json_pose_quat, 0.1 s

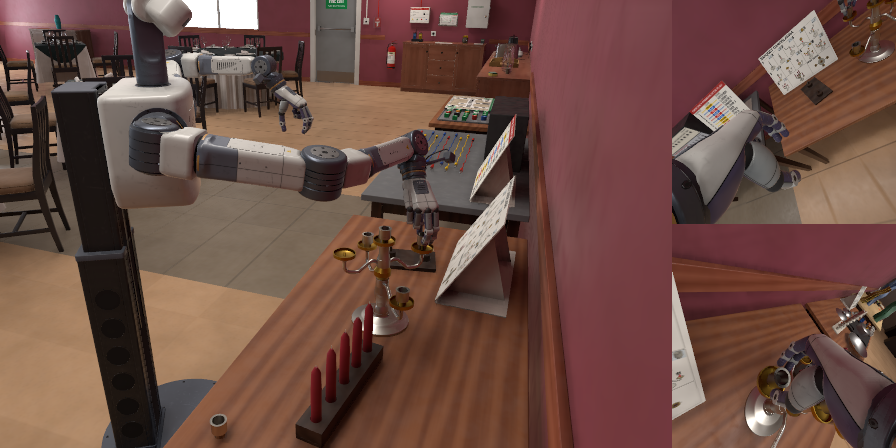R 673 -208 240, 1 0 -100, 0 -100 0, 35, tips 14 21 124, 24 71 125, 6 71 126, -10 42 58, -22 41 52. L 429 400 373, 0 0 -100, -91 42 0, 55, tips 15 -12 125, 24 -82 125, 6 -82 126, -10 -40 66, -21 -39 59. Base. Camera 222 -1291 769, 19 90 -40, 98 -20 2
{"right": {"position": [0.673, -0.208, 0.240], "rotation": [0.000, -1.000, 0.000, -0.004], "gripper": 0.035, "thumb": [0.014, 0.021, 0.124], "index": [0.024, 0.071, 0.125], "middle": [0.006, 0.071, 0.126], "ring": [-0.010, 0.042, 0.058], "little": [-0.022, 0.041, 0.052]}, "left": {"position": [0.429, 0.400, 0.373], "rotation": [0.000, -0.536, 0.844, 0.000], "gripper": 0.055, "thumb": [0.015, -0.012, 0.125], "index": [0.024, -0.082, 0.125], "middle": [0.006, -0.082, 0.126], "ring": [-0.010, -0.040, 0.066], "little": [-0.021, -0.039, 0.059]}, "base": [0.000, 0.000, 0.000]}

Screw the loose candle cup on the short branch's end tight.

{"right": {"rotation": [0.001, -1.000, 0.000, -0.002], "gripper": 0.036, "thumb": [0.015, 0.021, 0.124], "index": [0.024, 0.072, 0.125], "middle": [0.006, 0.072, 0.125], "ring": [-0.010, 0.040, 0.063], "little": [-0.021, 0.040, 0.058]}, "left": {"little": [-0.022, -0.039, 0.059]}}
